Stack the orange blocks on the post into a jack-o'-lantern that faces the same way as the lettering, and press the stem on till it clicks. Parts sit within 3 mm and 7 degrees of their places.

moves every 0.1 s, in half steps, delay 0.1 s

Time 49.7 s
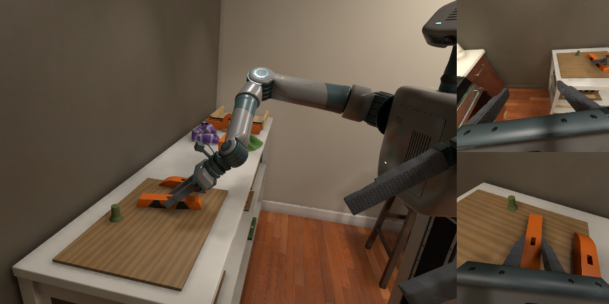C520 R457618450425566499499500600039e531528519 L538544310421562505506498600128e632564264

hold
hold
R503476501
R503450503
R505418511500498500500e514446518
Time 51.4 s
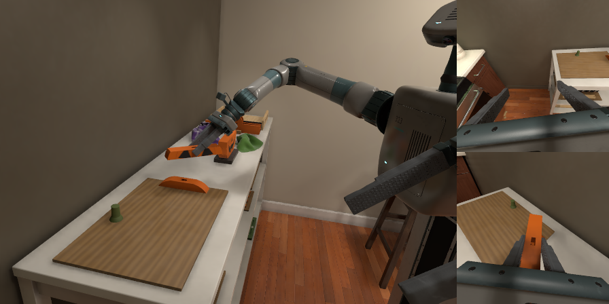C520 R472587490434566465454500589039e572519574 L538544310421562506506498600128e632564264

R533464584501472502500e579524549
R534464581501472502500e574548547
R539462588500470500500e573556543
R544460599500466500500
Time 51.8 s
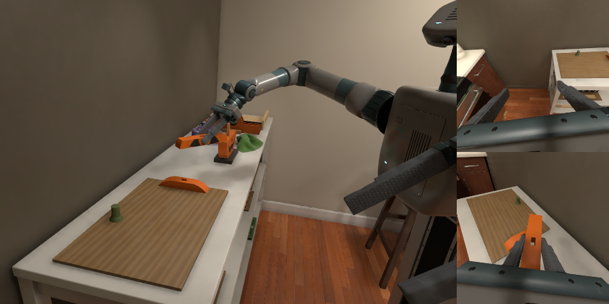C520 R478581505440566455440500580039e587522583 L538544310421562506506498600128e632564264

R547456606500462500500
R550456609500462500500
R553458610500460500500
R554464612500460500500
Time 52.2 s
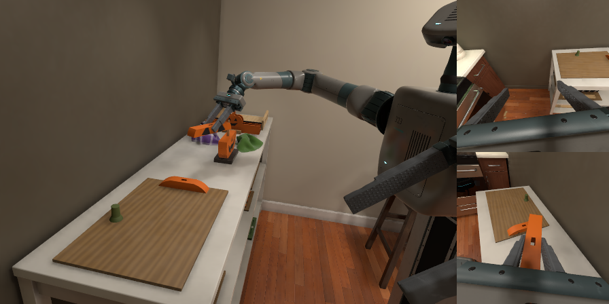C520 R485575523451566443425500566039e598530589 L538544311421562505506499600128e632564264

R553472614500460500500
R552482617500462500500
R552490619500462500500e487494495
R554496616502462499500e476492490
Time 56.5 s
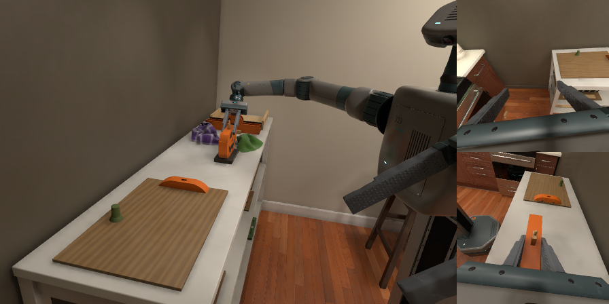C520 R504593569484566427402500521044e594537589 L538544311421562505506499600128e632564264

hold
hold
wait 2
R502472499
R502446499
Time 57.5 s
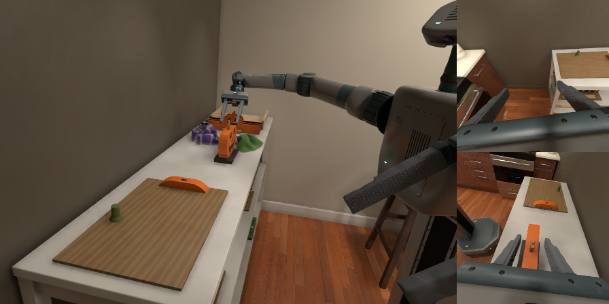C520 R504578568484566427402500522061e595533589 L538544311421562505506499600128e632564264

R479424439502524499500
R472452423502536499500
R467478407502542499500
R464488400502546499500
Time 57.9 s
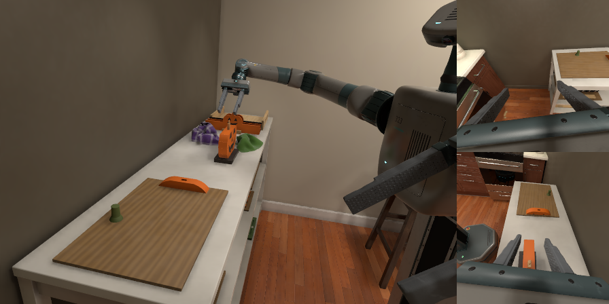C520 R500566558474568431407501536061e600530590 L538544311421562505506499600128e632564264

R463494396502546499500
R462498395502546499500
R463504396502546499500
R463510398502546499500e487482495
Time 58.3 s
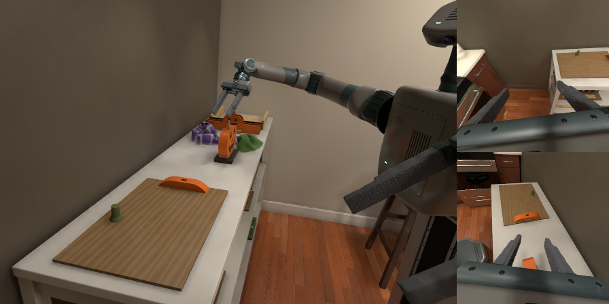C520 R494565540457570443420501560061e606531592 L538544311421562505506499600128e632564264

R464518404503546501500
R465524406501546502500
R469532411497546503500
R470538413496544506503
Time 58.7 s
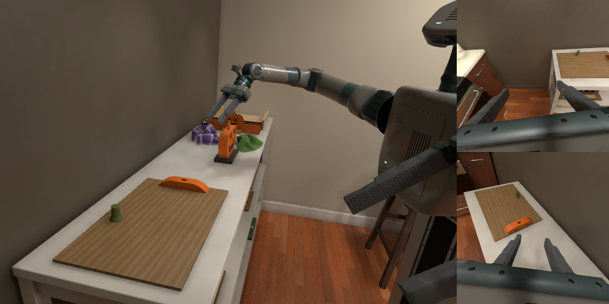C520 R487569524443571458440499580061e602528591 L538544310421562505506499600128e632564264

R472546418496544506500e436492477
R473548420495544509500e421498468
R472556423495544509500e407506459
R472560423496544510500
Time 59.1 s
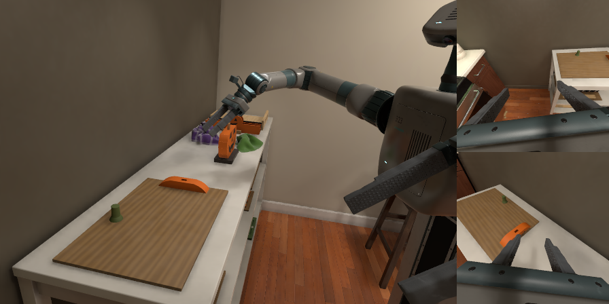C520 R482577510432568473463499593064e592526587 L538544310421562505506499600128e632564264

R473562425498546510500
R473562425498546512500
R473562425498546512500
R474562424498546512500e362534389
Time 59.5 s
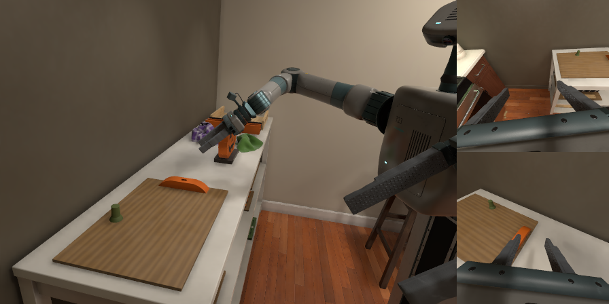C520 R477589496424564492489499599064e573528576 L538544310421562505506499600128e632564264

R477558431499542509500
R481550439499538509500
R488540455500530506500
R493528468500522504500
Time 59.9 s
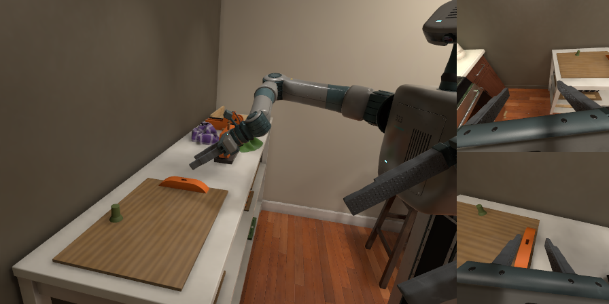C520 R473599484421560511514500599064e551534558 L538545310422562505506498600128e632564265

R497516484501512502500
R500508494
hold
hold
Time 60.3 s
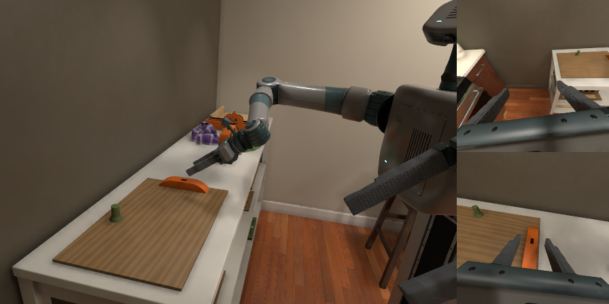C520 R472602481421559517521499598064e545538549 L538544310421562505506498600128e632564265

hold
hold
R502498504
R502498506
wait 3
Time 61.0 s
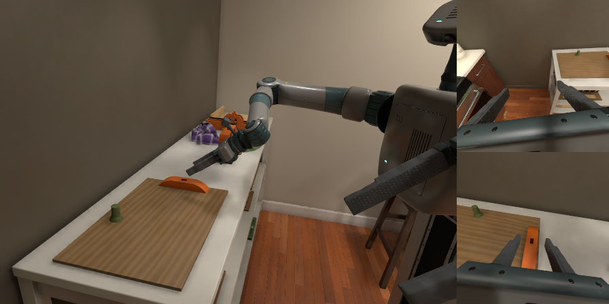C520 R472602481421559517521499598064e545538549 L538544310421562505506498600128e632564265

R491514504
R479530507e492516492
R469546509498502501500e491520489
R466548508
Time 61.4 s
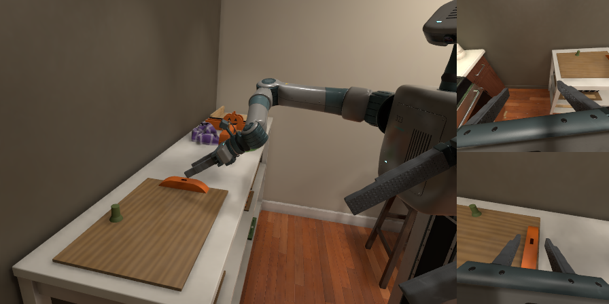C520 R470605482421559517521499598064e544540549 L538544310421562505506498600128e632564265

R469548509
R474546506
R479542507
R484536504
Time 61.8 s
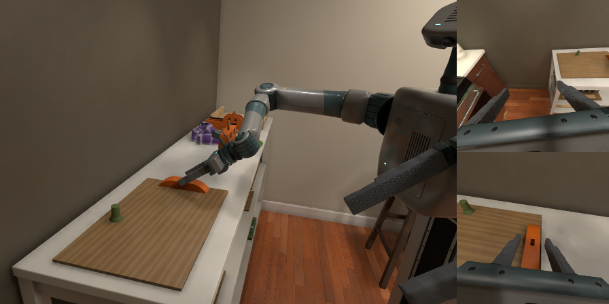C520 R464614483421559518522500598064e543544547 L538544310421562505506498600128e632564264

R492524506
R497512503
hold
R501498502500500500464
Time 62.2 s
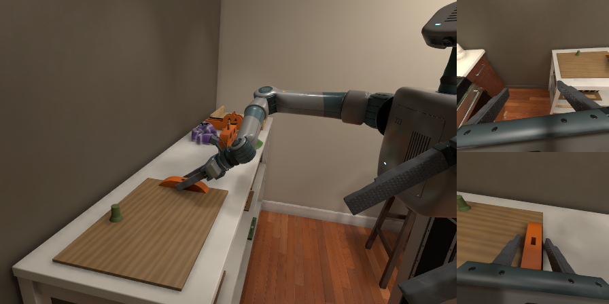C520 R462618483421559518522500598064e543547546 L538544310421562505506498600128e632564264

hold
hold
hold
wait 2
R503470501
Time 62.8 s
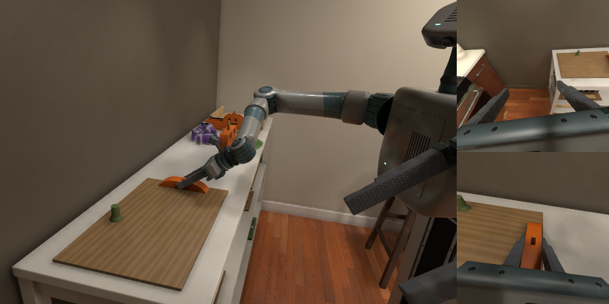C520 R462618483421559518522500598039e543548546 L538544310421562505506498600128e632564264

R503444503e504464509
R505416513500502500500e505446513
R513408525500508500500e511446517
R521414545500522500500e508454514
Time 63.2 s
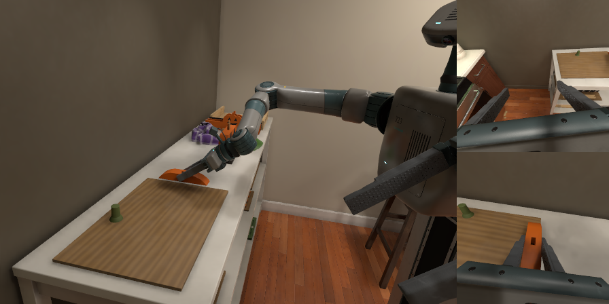C520 R463609484421559518522500597039e543543547 L538544310421562505506498600128e632564264

R529424568500536500500e508464509
R535434583500544500500e508466508
R539444592500548500500e508476508
R542444595501550502500e508476509
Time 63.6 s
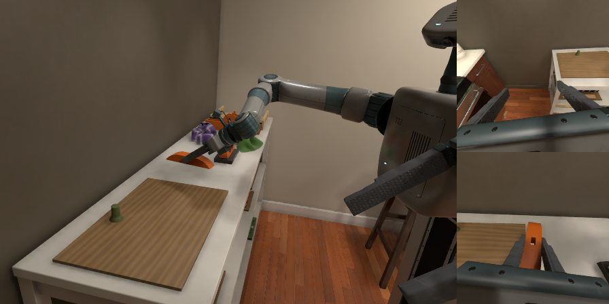C520 R467596495426559533541500591039e546535550 L538545310421562505506498600128e632564264

R543444597500550500500e508478508
R545446596502550499500e511468511
R544444594502550499500e511448506
R546446593500550500500e510434498
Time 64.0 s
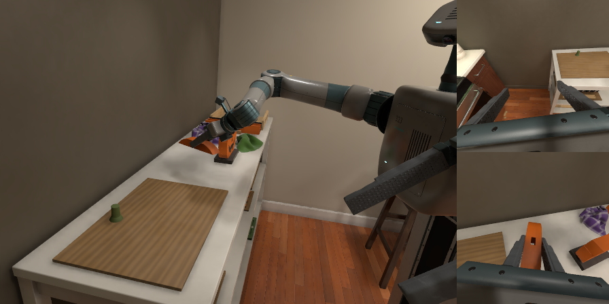C520 R474587511439559552565500576039e548531553 L538544310421562505506498600128e632564264

R546444593500550500500e514420498
R548444593500550500500e519416499
R548446593500550500500e521424498
R548452593500550500500e519440499
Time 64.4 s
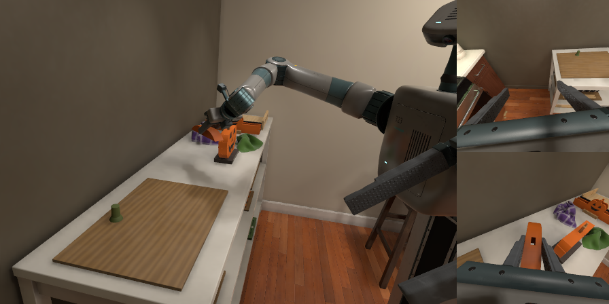C520 R481578527456559568584501554039e551518554 L538544310421562505506498600128e632564264

R549458595500550500500e520448502
R551466596502550499500e521464509
R552472597502550499500e521480515
R554482597500548500500
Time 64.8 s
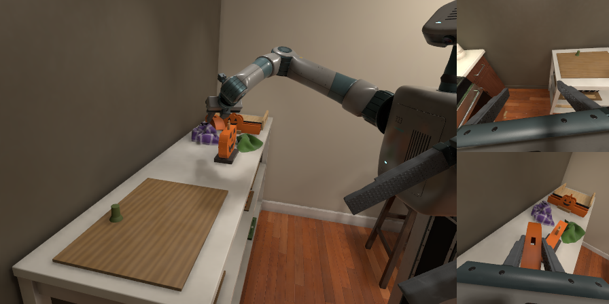C520 R489571543478559578596500527039e555508555 L538544310421562505506498600128e632564264

R552488597500548500500
R554496597500548500500e519498520
R553500595500548500500e517494515
R547502585500542500500e514496513
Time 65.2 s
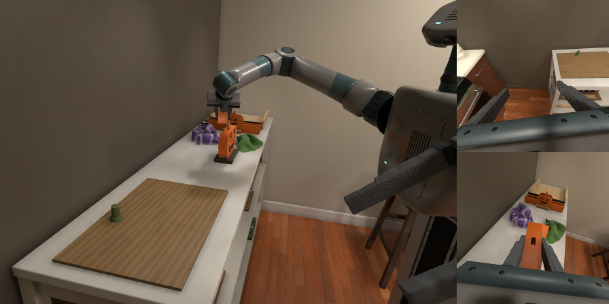C520 R498569560502559580600500498039e559508559 L538544310421562505506498600128e632564264

R540504570500536500500
R532514554502522499500
R522522541502512499500
R513518525
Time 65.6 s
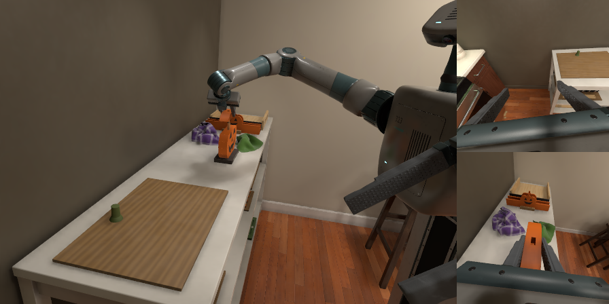C520 R504571572517559579598500479039e562509562 L538544310421562505506498600128e632564264

R507508512
hold
hold
hold
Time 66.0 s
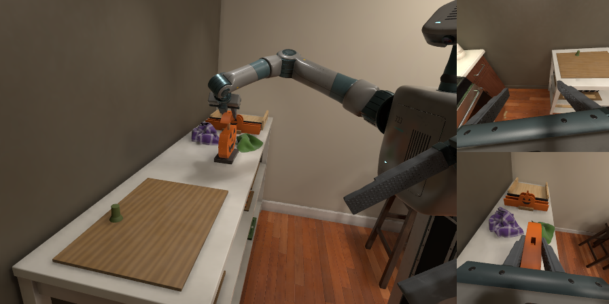C520 R505573574518559579597500478039e563510564 L538544310421562505506498600128e632564264

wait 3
R502498499
hold
hold
R502500499
R504504498
R503508497
R504512498
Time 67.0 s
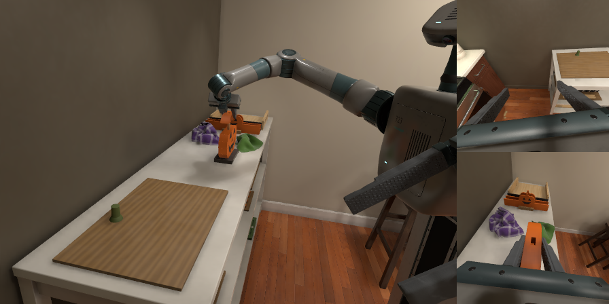C520 R505573574518559579597500478039e563510564 L538544310421562505506499600128e632564264

R502512499
R503514501
R503514501
R503514501
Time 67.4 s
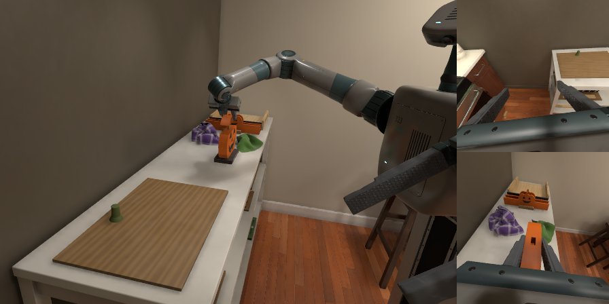C520 R505575574518559579597500478039e562511564 L538544310421562505506498600128e632564264

R503512501
R502512499
R502512499
hold
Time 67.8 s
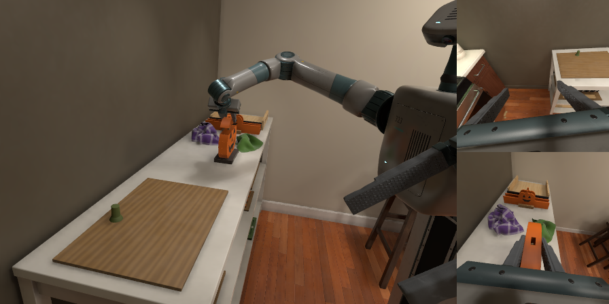C520 R505578574518559579597500478039e562513564 L538544310421562505506499600128e632564264

hold
hold
hold
R502514499
R502530499
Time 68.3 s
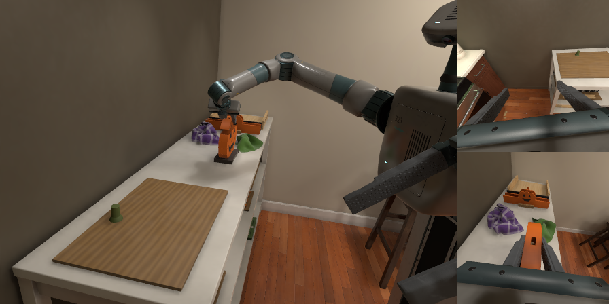C520 R505579574518559579597500478039e562513564 L538544310421562505506499600128e632564264

R502536499
R502528499
hold
R502506499499500503522
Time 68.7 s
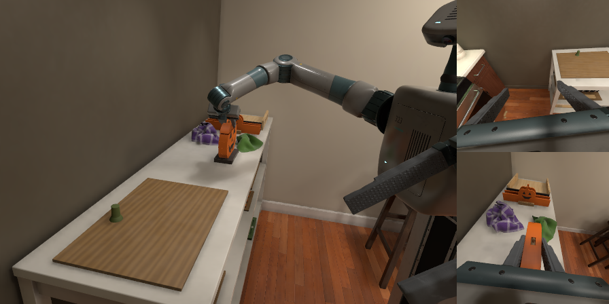C520 R505585574518559579597500478039e561516564 L538544310421562505506499600128e632564264

hold
hold
R502498499
hold
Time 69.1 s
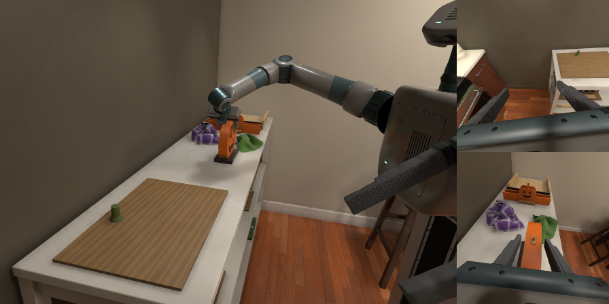C520 R505585574518559579597501478061e561516564 L538544310421562505506498600128e632564264

hold
R499484481
R492470460e479478472
R484452431
R479444413500498500500
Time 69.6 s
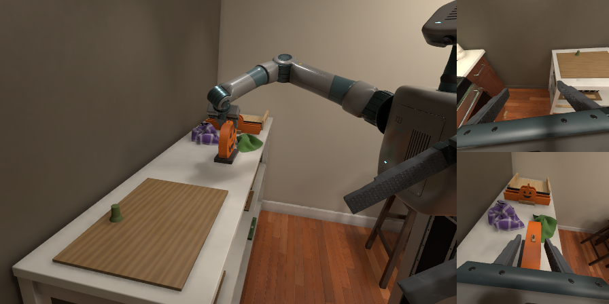C520 R504583570518559579597501478061e560515562 L538544311421562505506499600128e632564264

R469446396499492498500
R459456387497486499500e451464425
R448472383496476500500e450452413
R439486382494470500500e454456413
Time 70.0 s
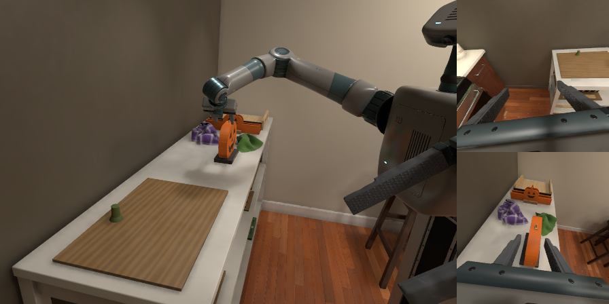C520 R498574552514560579599500483061e553509552 L538544310421562505506499600128e632564264

R436496384494466500500e457474418
R433502383494464500500e459488424
R433504383494462500500e462492425
R432504381492462501500
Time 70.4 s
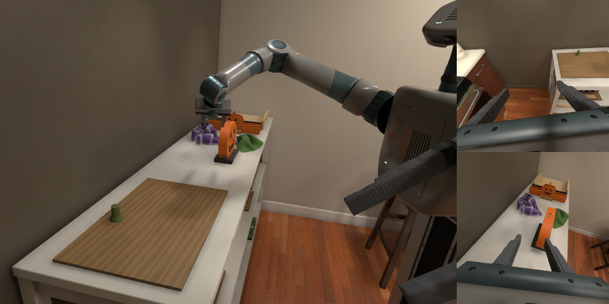C520 R487574531498562578600500503061e545503538 L538544310421562505506498600128e632564264

R432502381492462501500
R434504380493464499500
R435508382493464499500
R434510380493462499500
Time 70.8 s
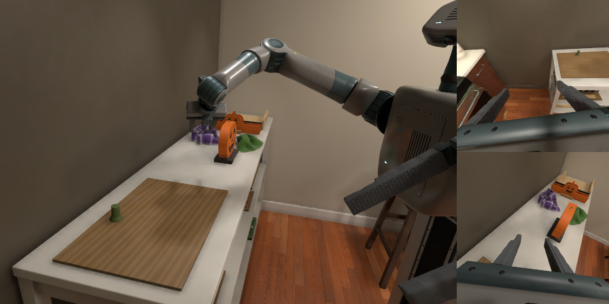C520 R475574510481565573597500525061e540503525 L538544310421562505506498600128e632564264

R435514382496462500500
R435520382498462501497
R436526384502462504500e472522414
R436530384504462505500
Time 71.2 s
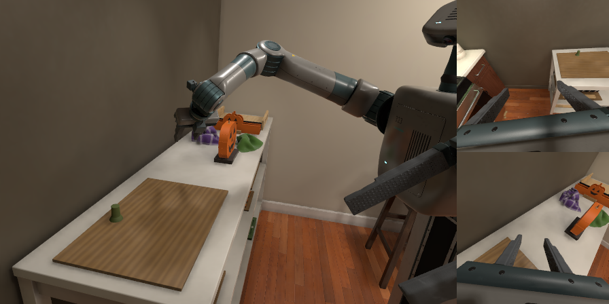C520 R464577488466567566589499546058e535505512 L538544310421562505506498600128e632564264

R436534386507462506500
R436538386508462508500
R437542388508462508500
R437542388506462508496
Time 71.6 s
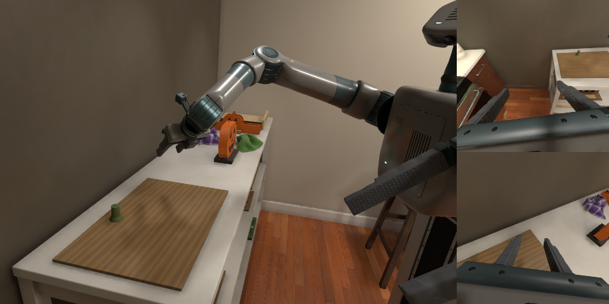C520 R453584468451563560577500564058e531510496 L538544310421562505506498600128e632564264

R437542388506462508500
R438540385506462508500e491550417
R438540385506462508500e495550417
R439540387504462509497e497552421
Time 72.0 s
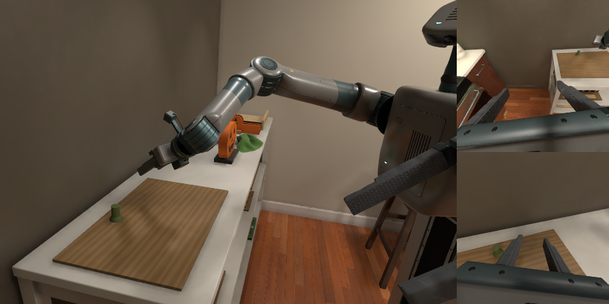C520 R442591447436559550561499579054e528518482 L538544310421562505506499600128e632564264

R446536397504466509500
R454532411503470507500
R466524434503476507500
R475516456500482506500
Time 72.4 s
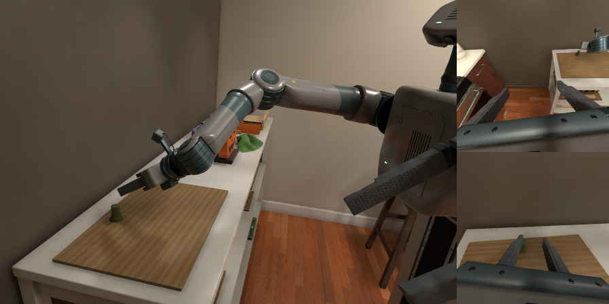C520 R433598429426555538545499589051e529527470 L538544310421562505506498600128e632563264

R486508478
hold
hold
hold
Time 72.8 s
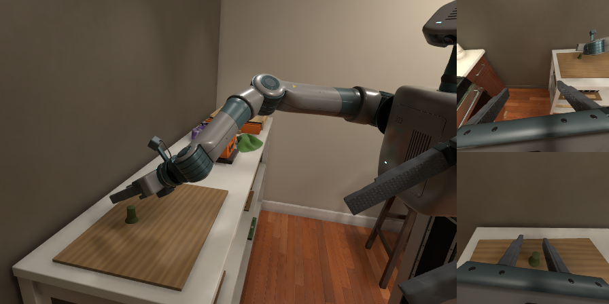C520 R430599425422553533540500592051e529530466 L538544310421562505506498600128e632563264

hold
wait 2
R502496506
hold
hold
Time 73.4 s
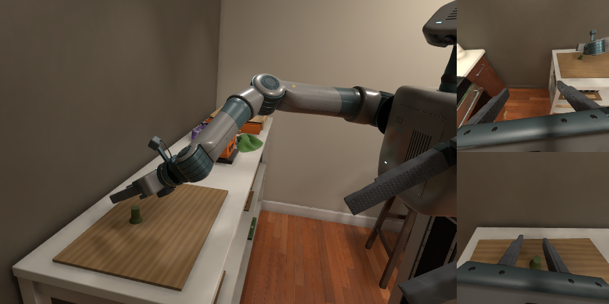C520 R430599425422553533539500592051e529530466 L538544310421562505506498600128e632564264

hold
hold
R520486500
R539478501499498498500
R561480500
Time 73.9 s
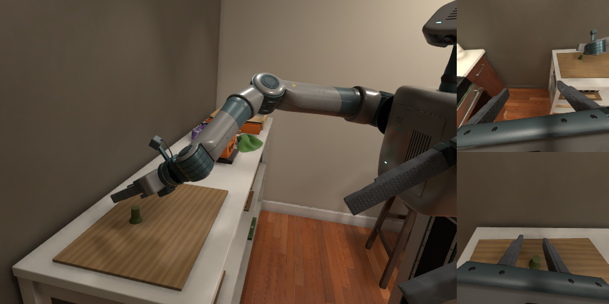C520 R431599425422553533539500592051e529529467 L538545310421562505506498600128e632564264

R570494501498496496500
R563510500
R548518499
R529516501e500502496
